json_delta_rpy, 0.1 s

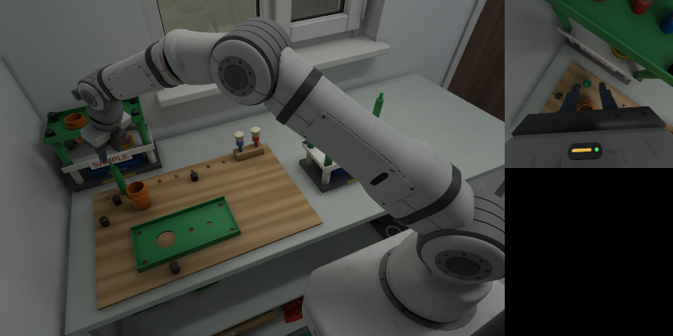R 648 513 166, 30 24 -92, 62 -79 0, 38. Base. Camera -70 375 674, 68 -25 -69, -38 -92 -5

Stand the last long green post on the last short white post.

{"arm": {"position": {"x": 0.8, "y": 1.8, "z": -3.8}}}
